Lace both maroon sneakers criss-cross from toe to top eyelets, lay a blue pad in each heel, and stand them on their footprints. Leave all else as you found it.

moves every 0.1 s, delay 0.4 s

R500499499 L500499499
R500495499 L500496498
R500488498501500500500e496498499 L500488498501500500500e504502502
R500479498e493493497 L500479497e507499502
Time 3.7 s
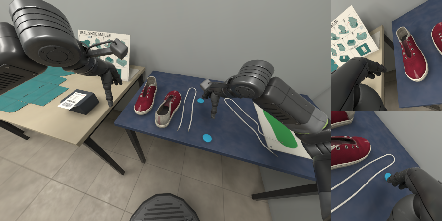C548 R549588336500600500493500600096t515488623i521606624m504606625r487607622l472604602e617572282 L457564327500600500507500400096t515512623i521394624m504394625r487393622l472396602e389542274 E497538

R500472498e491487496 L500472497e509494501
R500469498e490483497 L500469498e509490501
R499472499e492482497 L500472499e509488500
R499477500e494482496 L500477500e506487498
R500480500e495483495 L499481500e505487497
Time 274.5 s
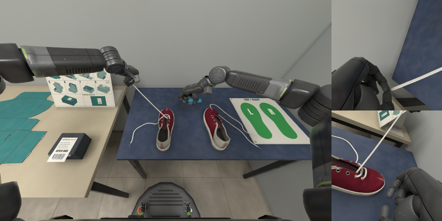C549 R530612357496600492411500546006t518532606i518562608m507543574r490540566l478539559e608553297 L452595378469593517453500412000t517461607i519448609m507456568r490459560l478460555e403528293 E500546

L516548488497500495500e505522510
L517552486497499494500e505528510
L515549486497496494500e506528510
L508538486498490495500
L501526485499484497500
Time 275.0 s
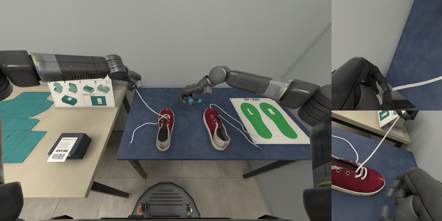C549 R530612357496600492411500546006t518532606i518562608m507543574r490540566l478539559e608553297 L456604376473595515453500412000t517461607i519448609m507456568r490459560l478460555e404532295 E500546

L495514486500481499500
L493510487500480500500
L492507488500480500500
L492507488500479500500e505504503
L493507488500479500500e507504504
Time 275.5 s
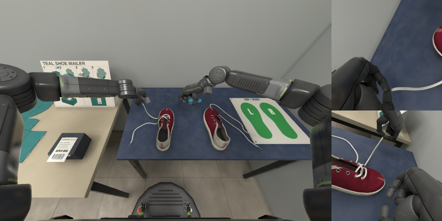C549 R530612357496600492411500546006t518532606i518562608m507543574r490540566l478539559e608553297 L461626369480598508464500407000t517461607i519448609m507456568r490459560l478460555e406544299 E500546

L494506488500479500500e509503505
L494506488500480499500
L496506488501480499500
L497506488501480498500
L498506488501480498500
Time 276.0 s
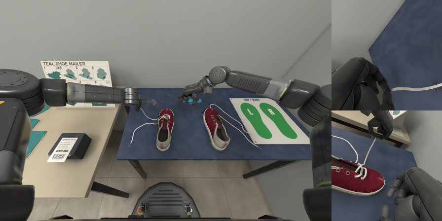C549 R530612357496600492411500546006t518532606i518562608m507543574r490540566l478539559e608553297 L458631363479598501499500400000t517461607i519448609m507456568r490459560l478460555e407548300 E500546

L499506487500480498500
L500506487500480498500
L500506487501480498500e511506505
L500506487502480498500
L501506487502480498500
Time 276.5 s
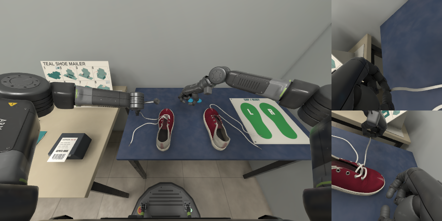C549 R530612357496600492411500546006t518532606i518562608m507543574r490540566l478539559e608553297 L456634357482598495534501406000t517461607i519448609m507456568r490459560l478460555e410551302 E500546

L503507487502481497500
L504509486503481497500
L507509485504481496500
L509511484505481496500
L509512485506482495500e508513502
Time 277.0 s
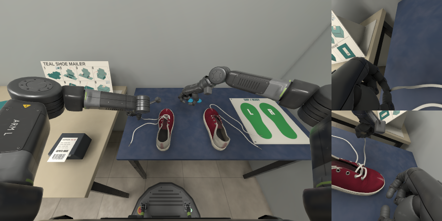C549 R530612357496600492411500546006t518532606i518562608m507543574r490540566l478539559e608553297 L457638351489599492564501423000t517461607i519448609m507456568r490459560l478460555e414555304 E500546

L507516485509487494500
L506520485513492492500
L502518488515496491500
L500513491514499492500
L498508490509500495500
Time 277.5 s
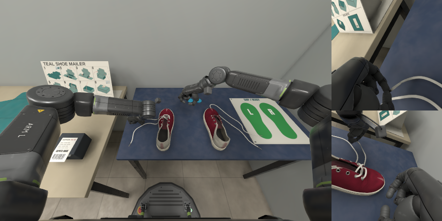C549 R530612357496600492411500546006t518532606i518562608m507543574r490540566l478539559e608553297 L461643344497600497585501448000t517461607i519448609m507456568r490459560l478460555e418562305 E500546

L499506487504500497500r500500501
L498503490t500499499i500501498m500500502r500500502l501500501
L499500495t500503499i499495499m500501503r500500503l501501502
Lt500506500i499491499m500501504r500500504l501502503
Lt500507500i499491500m500501504l500501503
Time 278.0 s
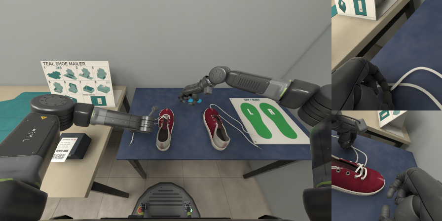C549 R530612357496600492411500546006t518532606i518562608m507543574r490540566l478539559e608553297 L463651340509598518589500455000t517461607i519448609m507456568r490459560l478460555e414569303 E500546

Lm500500502
Lt500502500m500499502r500500502
Ll500500501
Lr500501501
hold
